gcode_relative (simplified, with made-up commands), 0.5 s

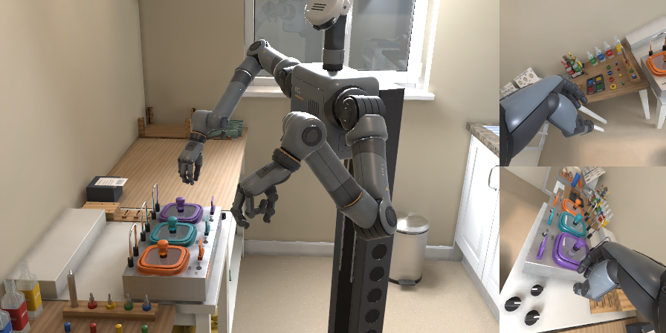R 417 -319 1029, 2 2 -100, 73 68 2, 20, tips 17 28 123, 25 65 125, 6 65 124, -13 40 67. L 455 436 1240, 0 -1 -100, -100 -1 0, 36, tips 17 -20 124, 26 -73 124, 6 -73 124, -13 -40 67. Base. Camera 819 1409 1767, -32 -88 -36, -94 34 1

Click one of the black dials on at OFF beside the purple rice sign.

T1 G91 G1 X-50.4 Y-24.9 Z-54.8 A0.5 B-0.5 C20.2 S20.1
T2 G91 G1 X0.0 Y0.0 Z0.0 A0.0 B0.0 C0.0 S36.5
